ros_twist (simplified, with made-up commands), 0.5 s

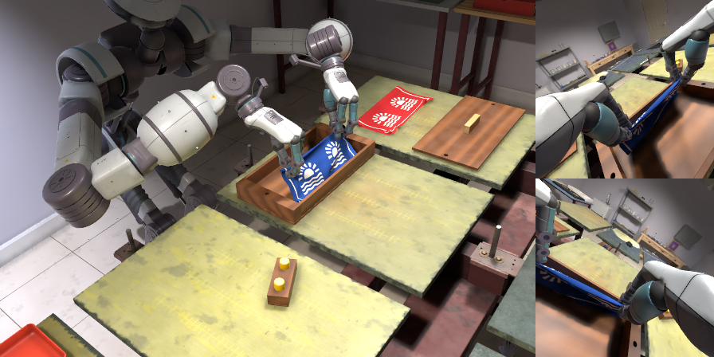R 778 -107 101, 17 0 -99, 99 -1 17, 0, tips 21 47 154, 31 63 155, 6 60 154. L 778 104 100, 12 -25 -96, -91 36 -21, 0, tips 21 -46 154, 29 -64 155, 6 -59 154. Base. Camera 1456 -950 863, -54 60 -59, 77 63 -7

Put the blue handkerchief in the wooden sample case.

right_twist: {linear: {x: -0.089, y: 0.000, z: -0.088}, angular: {x: -0.01, y: -0.10, z: 0.00}}
right_gripper: {position: 0.000}
right_thumb: {thumb_x: 0.000, thumb_y: 0.000, thumb_z: 0.000}
right_index: {index_x: 0.000, index_y: 0.000, index_z: 0.000}
right_middle: {middle_x: 0.000, middle_y: 0.000, middle_z: 0.000}
left_twist: {linear: {x: -0.090, y: 0.002, z: -0.088}, angular: {x: 0.00, y: -0.11, z: 0.00}}
left_gripper: {position: 0.000}
left_thumb: {thumb_x: 0.000, thumb_y: 0.000, thumb_z: 0.000}
left_index: {index_x: 0.000, index_y: 0.000, index_z: 0.000}
left_middle: {middle_x: 0.000, middle_y: 0.000, middle_z: 0.000}
cmd_vel: {linear: {x: 0.000, y: 0.000}, angular: {z: 0.000}}
